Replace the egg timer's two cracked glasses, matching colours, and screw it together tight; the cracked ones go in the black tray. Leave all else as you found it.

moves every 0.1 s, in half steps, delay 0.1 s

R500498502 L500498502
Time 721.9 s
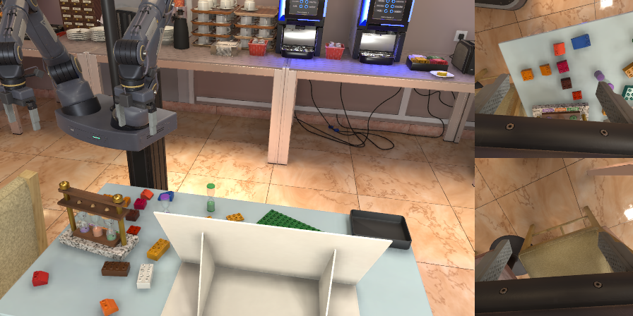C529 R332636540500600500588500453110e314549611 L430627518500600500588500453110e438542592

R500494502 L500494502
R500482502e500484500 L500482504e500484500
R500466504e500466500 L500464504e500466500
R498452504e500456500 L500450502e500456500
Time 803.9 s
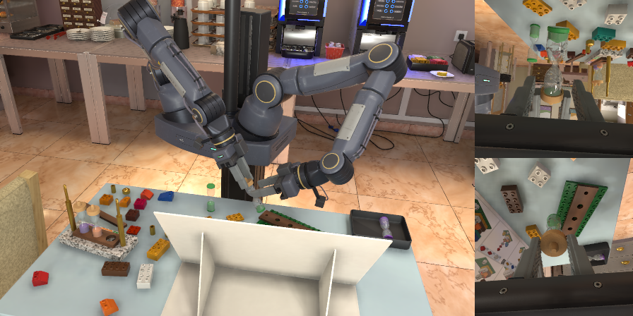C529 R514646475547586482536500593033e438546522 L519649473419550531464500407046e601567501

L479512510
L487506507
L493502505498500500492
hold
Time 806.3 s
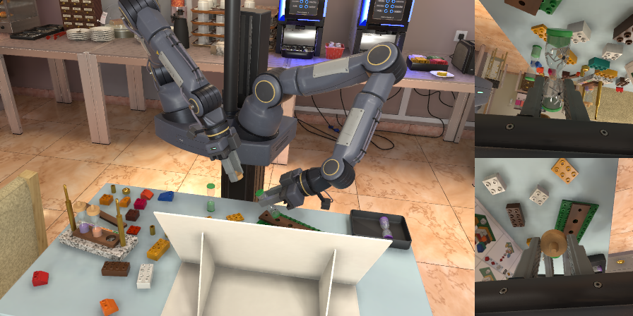C529 R505645482536592486536500593033e437540527 L526659473425560528477516404023e600566499

R426530572518500542500 L582514501522470460500
R428530569516500540500 L587516499522466460500
R442522554512500534500 L585514499520464460500
R460514538508500523500 L585514499518462460500
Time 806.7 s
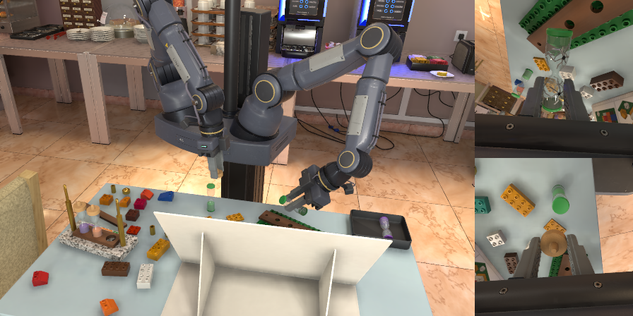C529 R491651495509600497536500593033e445535532 L544662473438575523507534406023e595555502

R477508524504500515500 L587514499516462462500
R491504511 L585514499514460463500
L587512499512458463500
L585512499510458465500
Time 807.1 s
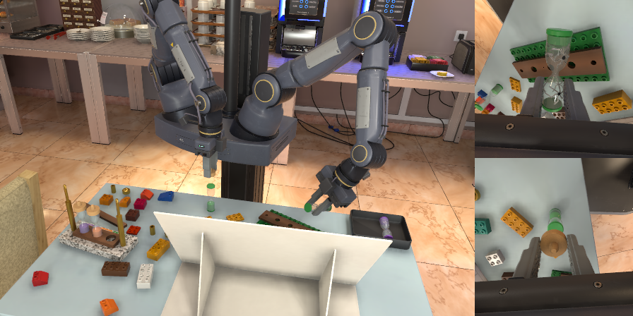C529 R486653499500600500536501593033e450534533 L560665473453586518538538416023e590547504

R498498502 L585512499508456467500
L583512499506454466500
L587510499504454466500
L587510499500454468500
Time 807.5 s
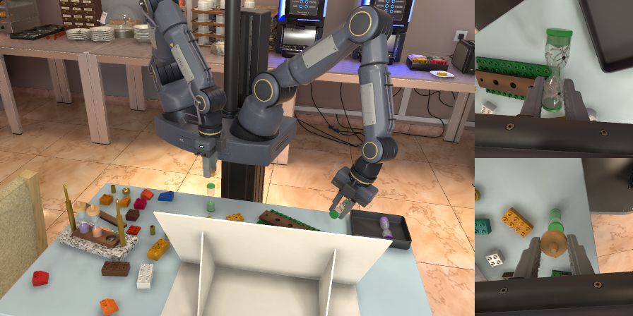C529 R486653499500600500536501593033e449534533 L580668472473596510575527440023e587544504

L585510499497454470500
L585510499495452469500
L577508498495456473500
L556506500496468481500
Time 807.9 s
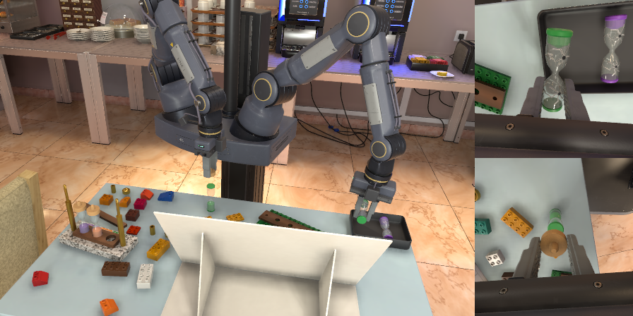C529 R486653499500600500536501593033e449534533 L598670472492600502595508469023e584543502

L538504502495478487500
L516500502
L502498502500498498500
hold
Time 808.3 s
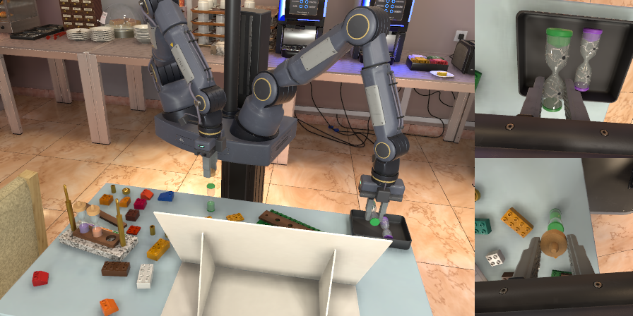C529 R486653499500600500536501593033e449534533 L605671471500600499598500482023e584543501

hold
R502512504 L500510502
R502524504 L500526502
R502536504 L500542502
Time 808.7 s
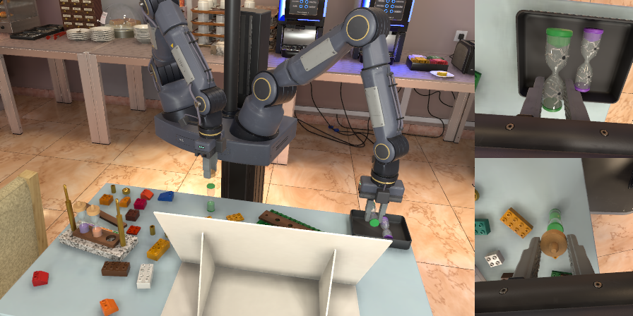C529 R486655499500600500536500593033e450534533 L605673471500600500598500482023e584544500

R502538504 L500550502
R502532504 L500546504
R500520502 L500534502
R498514502 L500520502
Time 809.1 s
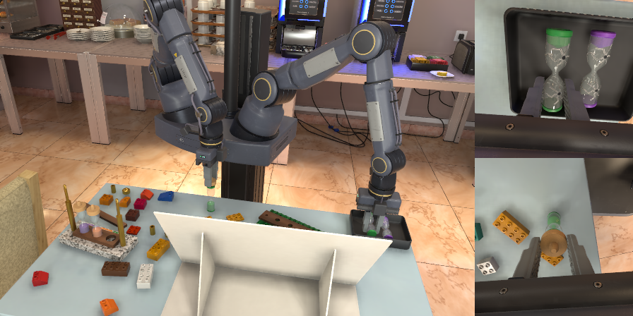C529 R487662500500600500536500593033e453538529 L605683471500600500598500482023e587551496

R498512502 L500510502
R500510502
R500510502 L498500504
R500512502 L498500502
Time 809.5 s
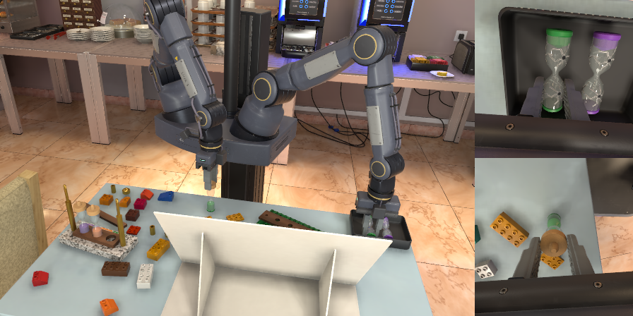C529 R487664499500600500536501593033e454540528 L605685471500600500598500482023e588553495

R500510502
R500510504
hold
R498510504500500500500
hold
R498508504 L500500502500500500510
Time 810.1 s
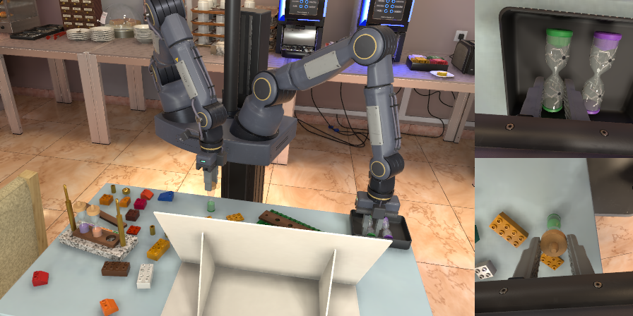C529 R487665499500600500536500593033e455540527 L605685471500600500598500482023e588553495

R498498504 L500500502500500500509
R496484502
R481464492
R462452482
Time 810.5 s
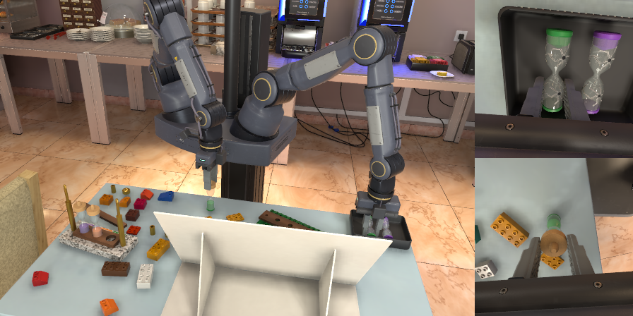C529 R486663499500600500536500593033e454540528 L605685471500600500598500482027e588553495

R433458467
R412468454
R399478449
R397486448 L500496502
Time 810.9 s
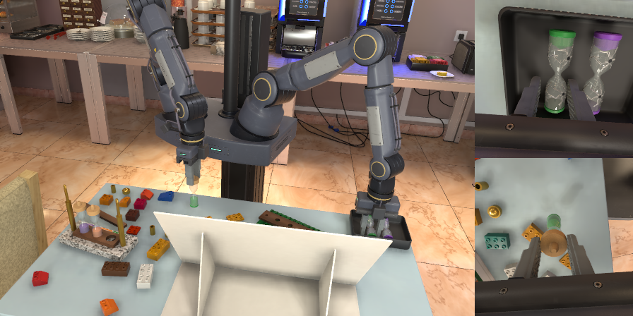C529 R474656493500600500536500593033e441537530 L605685471500600500598500482032e588554495

R397490446 L500482502
R399492447 L500466502
R399494449 L498452502
R399496449 L496446504500506500500
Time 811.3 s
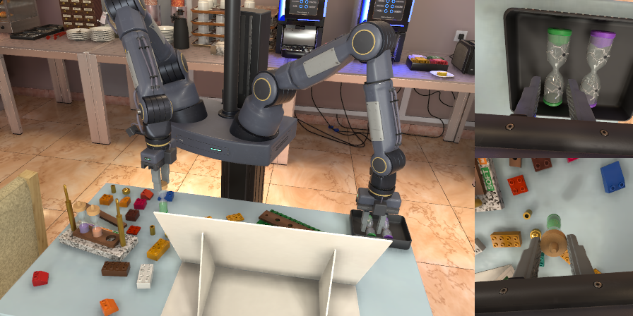C529 R450653479500600500536500593033e427539530 L605681471500600500598500482032e587551496

R403496449 L480450502500526500500
R405494449 L462460502500552500527
R426494462 L439474501500574500500
R454496479 L429488504500584500500
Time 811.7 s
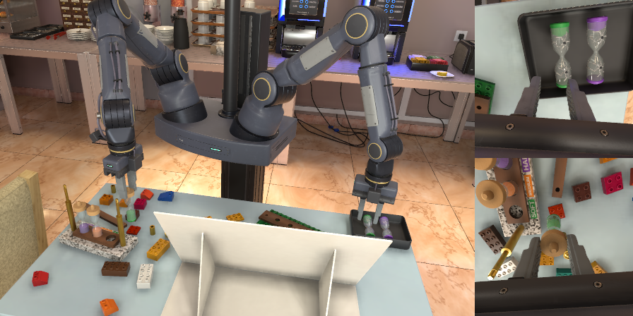C529 R430653468500600500536500593033e416545529 L599672471500600500590500457035e583543501

R479498492 L423496504500588500500
L419500503500588500500
L417504503500590500500
L417506503500588500500
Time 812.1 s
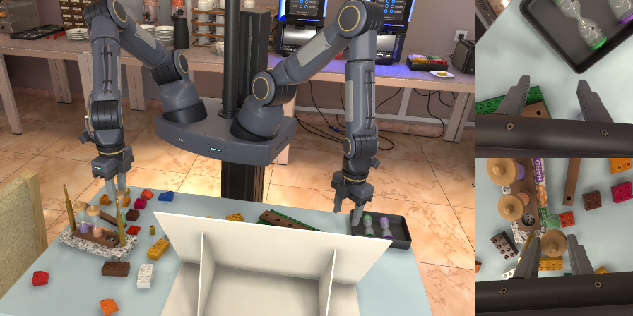C529 R426653466500600500536500593033e414547528 L583671472500600500546500411059e579540501

L417508503500590500500
L417510503500590500500
R500498502 L417510503500588502500e477510471
L421510503500582502500e477510471
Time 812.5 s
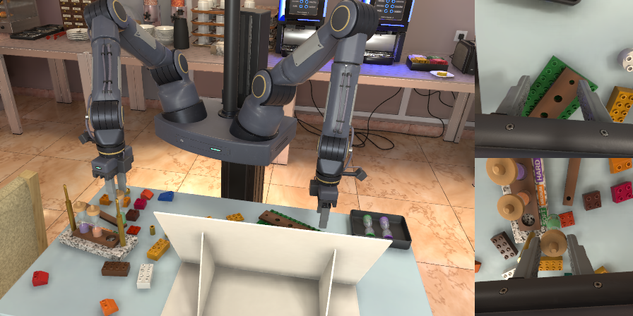C529 R426653466500600500536500593033e414547528 L566673472501600500482500402059e574540495

L439506505500564500500e479508476
L459504504500544500500
L480502502500522500500
L494500501
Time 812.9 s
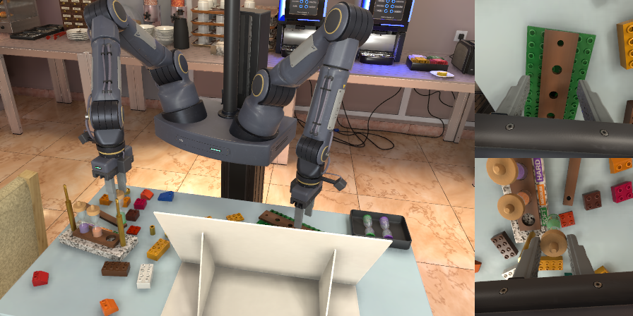C529 R426653466500600500536500593033e414547528 L554675472500600500443500418059e570541490

hold
hold
R495500489
R488500477
R482500464
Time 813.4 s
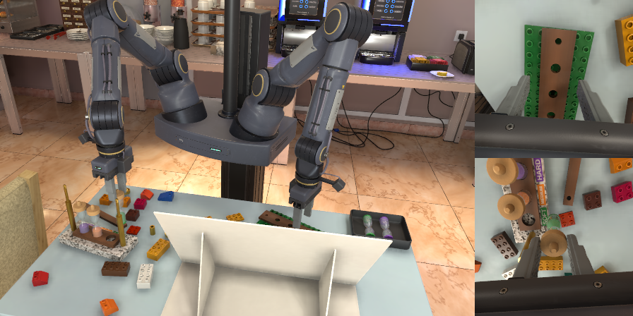C529 R426653465500600500536500593033e414548528 L554675472500600500442500418059e569541490

R479502457
R482504460
R485506468
R492508483
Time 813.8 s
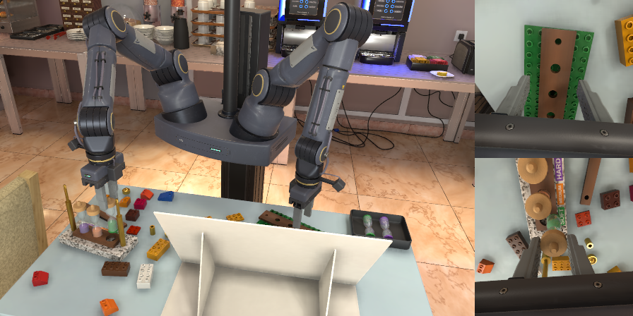C529 R422653457500600500536500593033e414554523 L554675472500600500442500418059e569541490

R496510496
R498510502
R498512502
R500514502
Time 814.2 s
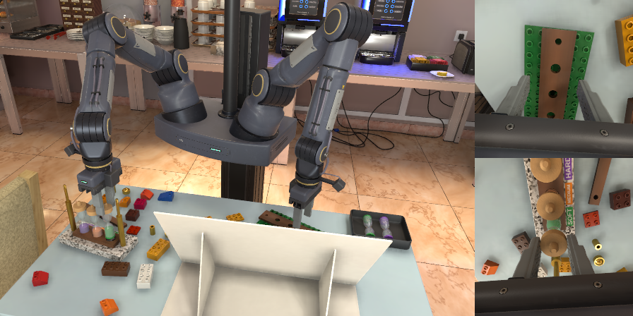C529 R421656454500600500536500593033e414557521 L554675472500600500442500418059e569541490

R500514502
R500512504
R500512504
hold
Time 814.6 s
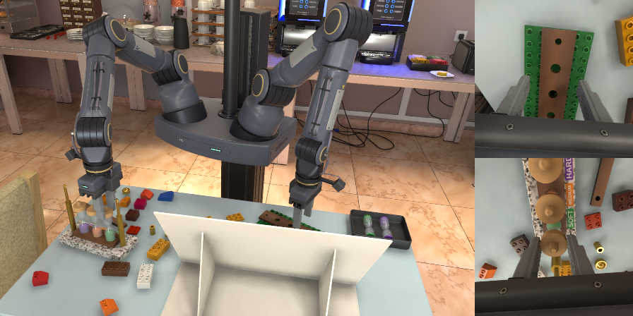C529 R421659454500600500536500593033e414558520 L554675472500600500442500418059e569541490

hold
hold
R498500502500500500516 L498512502
L498526502
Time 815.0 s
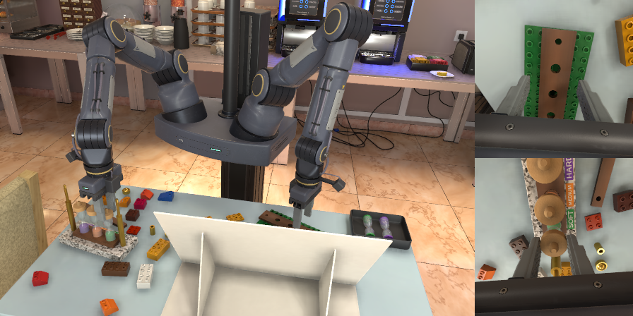C529 R421660454500600500536500593033e414559520 L554675472500600500442500418059e569541490

R500500502 L496536500
L498536502
L500526502
L500512502
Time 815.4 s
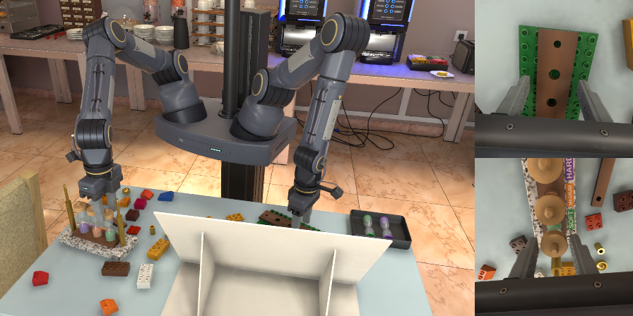C529 R421660454500600500536500593047e414559520 L554682472500600500442500418059e566547483

hold
hold
hold
L500498502498500500460
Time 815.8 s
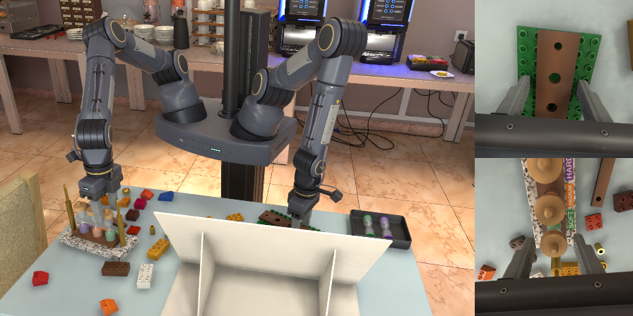C529 R421660454500600500536500593049e414559520 L554684472500600500442500418059e565548481

L500498502498500500460
L498500502500500500460
L500500502500500500460
L500500502500500500490
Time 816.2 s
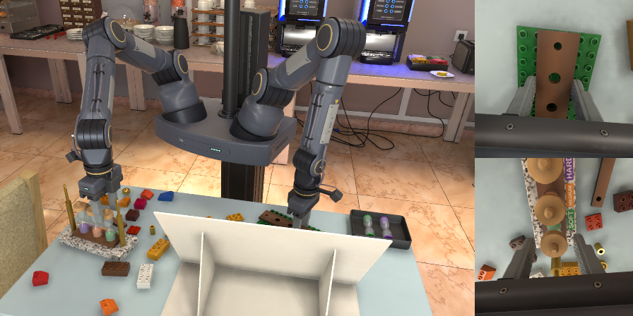C529 R421660454500600500536500593049e414559520 L554683472500600500442500418044e564548481

L500500502500500500490
R500490502 L500492502500500500490
R500474502 L498478502
R499456508 L482460502
R496442516 L454448501500498500500
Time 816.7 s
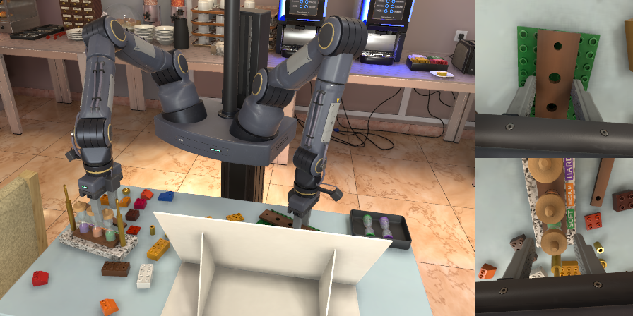C529 R421658454500600500536500593049e414558521 L554682471500600500442500418044e566546483

R490452537500498500482 L426446500500496500500
R483484565 L408452498500494500500
R476516588 L398458497500494500500
R473534598 L396464497500494502500
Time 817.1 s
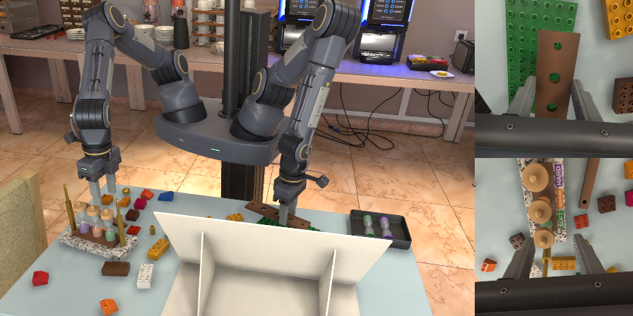C529 R419650461500600500535500594046e412549528 L540671471501600500445500417044e560539487

R475540600 L398468497500494502500
R475542602 L396468497500494500500
R475542600500498500500 L396470497500494500500
R477542600 L398472497
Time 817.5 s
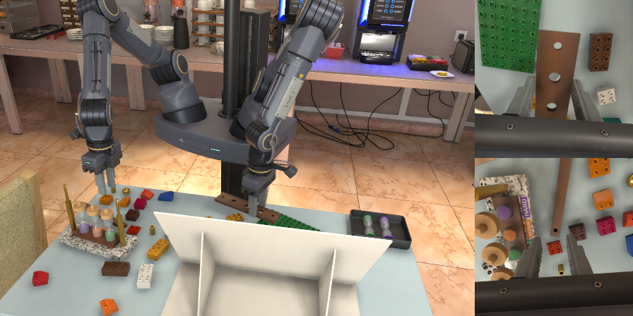C529 R414658482500600500535501594031e406543537 L518664469500600500448500414044e550536487

R477542602 L396472497500496502500
R475542600 L396472497500494500500
R475542600502498500500 L394472496500494500500
R477540596 L396472497500494500500
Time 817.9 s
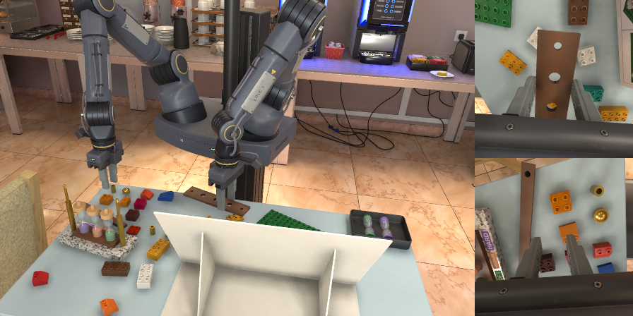C529 R409666500500600499534501594031e402541543 L499659468500600500451500413044e539536484

R481534582 L396472495500494502500
R486524559500500500500 L398472495500494502500
R492512533 L398472495500494502500
L396472497500494500500
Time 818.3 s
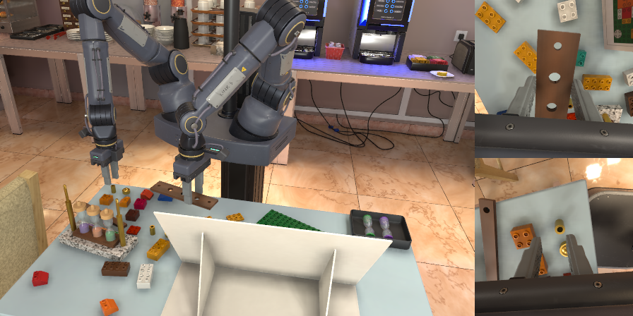C529 R404674519500600500533500594031e400542544 L474653467500600500456500410044e527538482

R502500504 L396472497500496500500e439524491
L396472497498496502500e438528493
L396472495500494502500e434528497
L400472495500494500500e429528502
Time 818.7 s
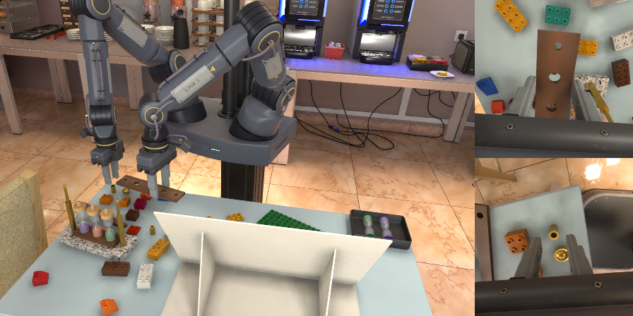C529 R404675521500600500533500594031e400542544 L452647466500600500459500409044e514543481

L400472495500494500500e429532504
L402474497498494502500
L420478497498496502500
L442482498
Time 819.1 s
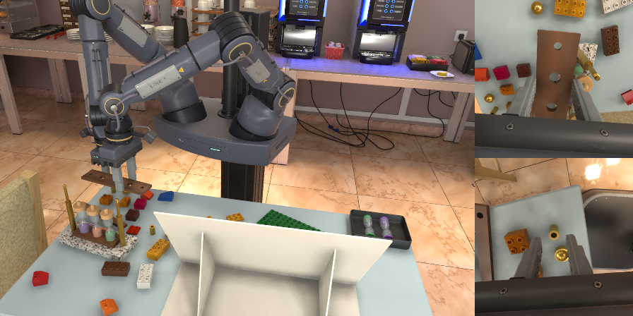C529 R404675521500600500533500594031e400542544 L430642464501600500463500407044e499549482

L468488498500498500500
L488494501
hold
L504500500500500502500
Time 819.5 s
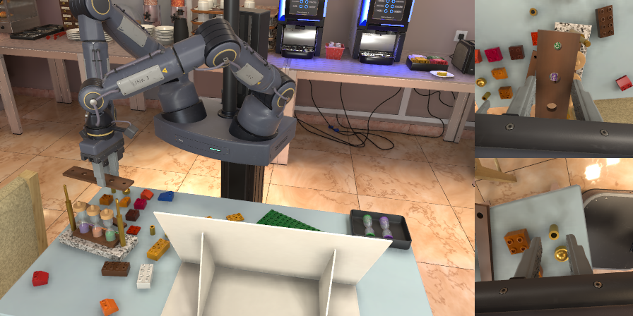C529 R404675521500600500533500594031e400542544 L422639464501600500465500407044e492553483

hold
hold
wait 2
R502500500 L504498500
hold
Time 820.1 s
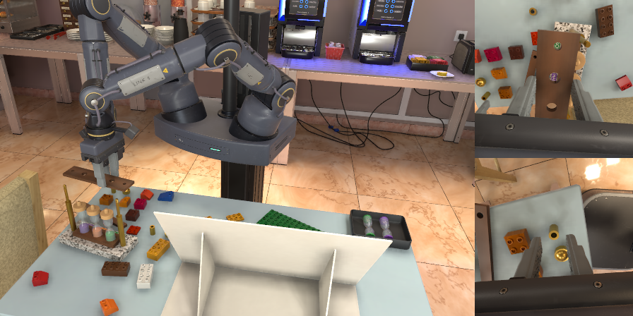C529 R404675521500600500533500594031e400542544 L422639464500600500465500406044e493553483

hold
hold
L496500485
L489502471
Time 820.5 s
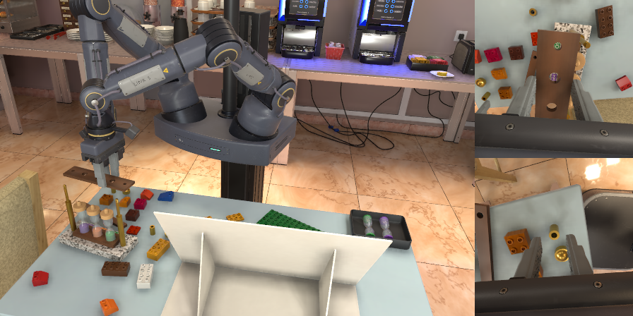C529 R404675521500600500533500594031e400542544 L422639464500600500465500407044e493552483

L486506460
L486506460
L491508473
L497512488
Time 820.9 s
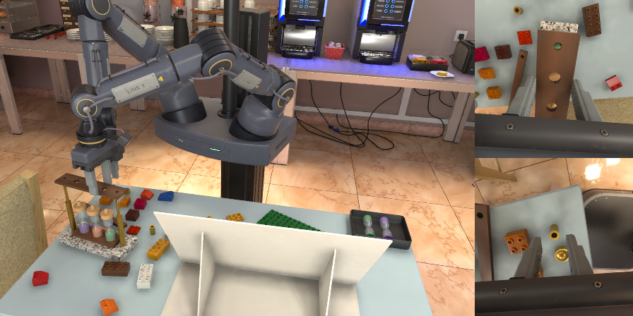C529 R404675521500600500533500594031e400542544 L419641456500600500465500406044e490558481

L500512498
L502512502
L502514502
L502516502
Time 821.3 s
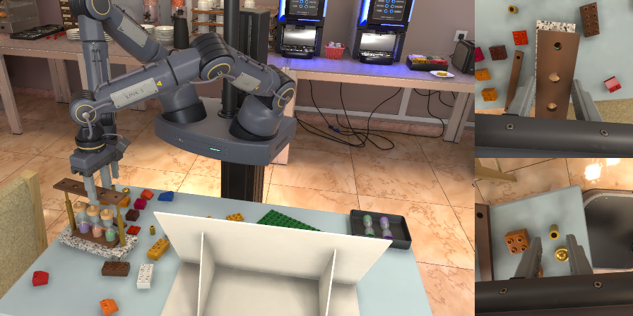C529 R404675521500600500533500594031e400542544 L419644455500600500465500406044e489560481

L502514500
L502512500
L502508500
hold
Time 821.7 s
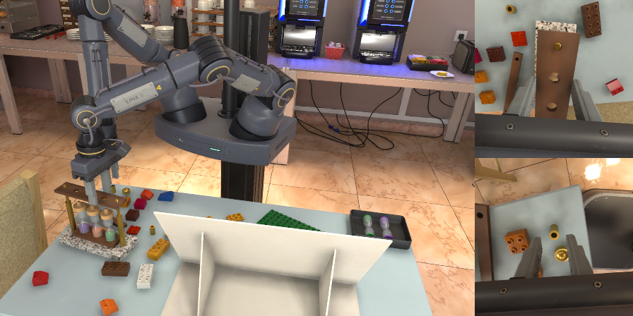C529 R404675521500600500533500594031e400542544 L418647455500600500464500407044e488562480

hold
hold
L502508502
L502522502
L502534500
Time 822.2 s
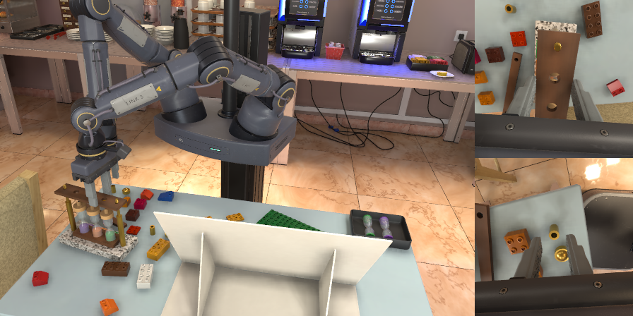C529 R404675521500600500533500594031e400542544 L418649455500600500465500407044e488562480

L502536500
L502530500
L502518500
L502508500
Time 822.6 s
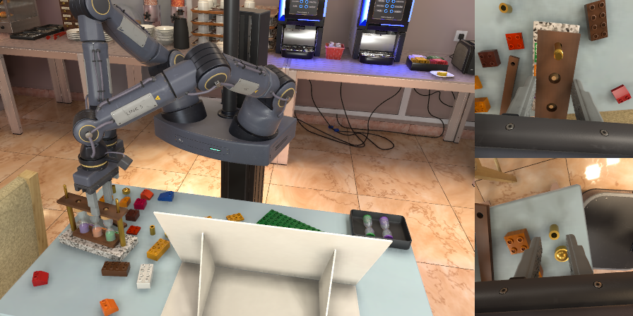C529 R404675521500600500533500594031e400542544 L418655455500600500465500407044e487566479

L502506500
hold
L502502500500500500516
R502498500
hold
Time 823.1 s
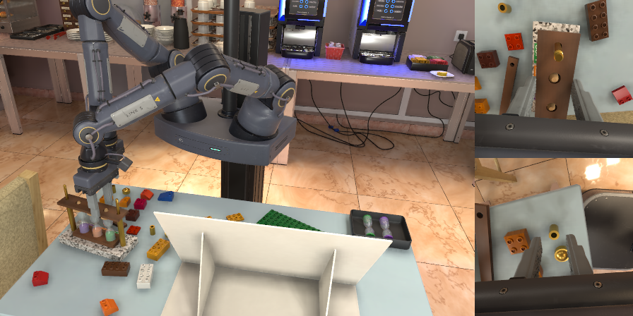C529 R404675521500600500533500594031e400542544 L418656455500600500464500407044e486566479

hold
hold
hold
L504496502
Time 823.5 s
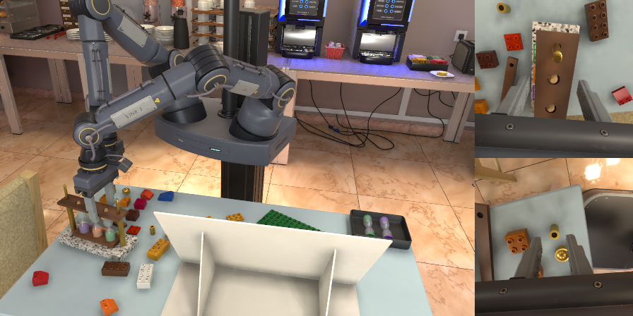C529 R404675521500600500533500594031e400542544 L418657454500600500464500407060e486567479

L502482502
L505468507500496500500
L517458526500484500500
L535462548500472500470
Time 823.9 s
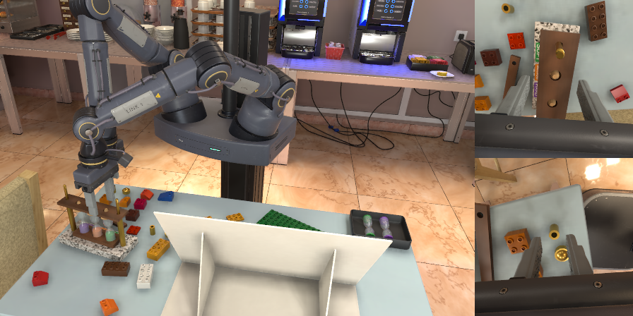C529 R404675521500600500533500594031e400542544 L419653455500600500467500406060e487565480

L551482570500462500500
L566504580500454500500
L579518565500448500500e541448515
L584522539500448500500
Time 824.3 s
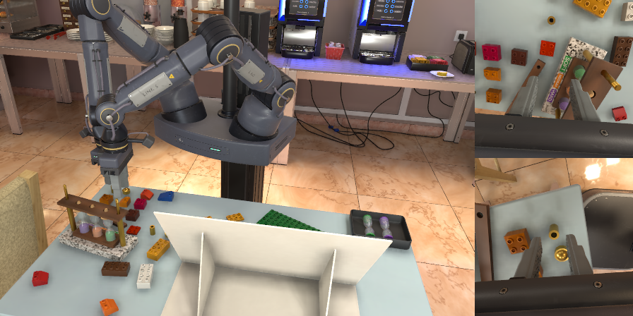C529 R404675521500600500533500594031e400542544 L428650468500600500491500400040e494551484

L576536506502454500500
L562554483502458500500
L541580478500462500500
L521592488500466500500
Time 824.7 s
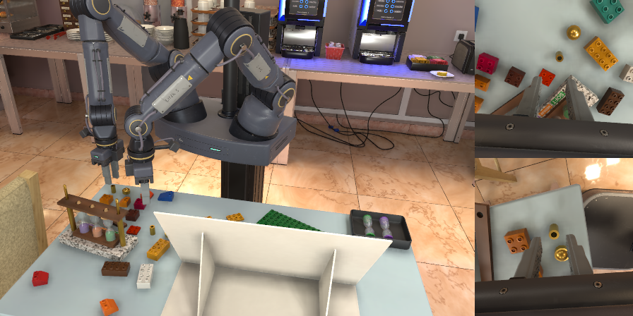C529 R404675521500600500533500594031e400542544 L445660470500600500529500404030e500546484

L510578497500476500500
L504552498500486500500
L502524500500494500500
L502506502
